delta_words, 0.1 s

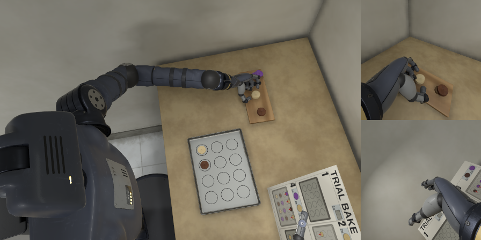R 244 722 6, 62 -17 76, 76 -11 -65, 96, tips 15 -12 123, 21 106 124, 4 106 125, -13 107 122, -28 104 102. L 172 1043 529, 53 74 -41, -60 0 -80, 30, tips 16 -16 107, 16 -78 108, 6 -43 74, -9 -40 66, -21 -39 59. Camera 1091, -11 92 38, 99 12 0

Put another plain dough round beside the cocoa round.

R right 0 L right 4 down 3 away 5 tipaway 0 open 1t500500500i500500500m500500500r500500500l500500499
